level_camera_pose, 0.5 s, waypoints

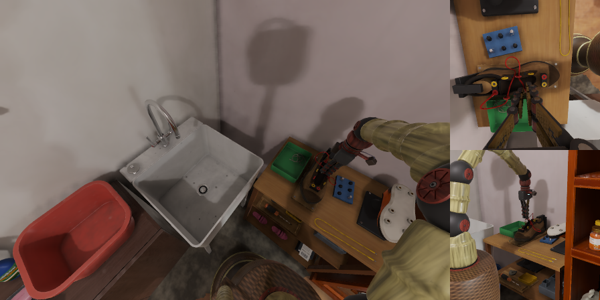R 478 670 367, 0 100 1, -63 1 -78, 5. Base. Head 39 54. Camera 841, 0 81 59, 100 0 0
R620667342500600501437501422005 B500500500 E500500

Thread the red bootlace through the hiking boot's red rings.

R605672351501600502437502422000 B501500500
